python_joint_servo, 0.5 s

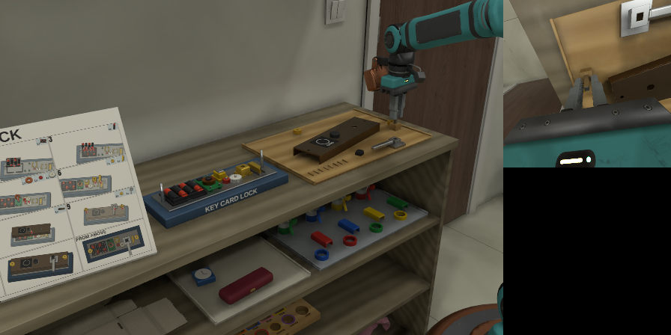R joints 36 2 106 0 72 -19, 552 -354 57, 0 0 -100, 29 96 0, 17. Base. Camera 32 1051 592, 54 -72 -43, -81 -59 -4
arm.servo_j([0.625, 0.040, 1.850, 0.002, 1.253, -0.330])
arm.gripper.move(0.017)
base.move(0.000, 0.000, 0.000)

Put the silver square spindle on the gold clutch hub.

arm.servo_j([0.624, 0.035, 1.829, 0.002, 1.279, -0.329])
arm.gripper.move(0.000)
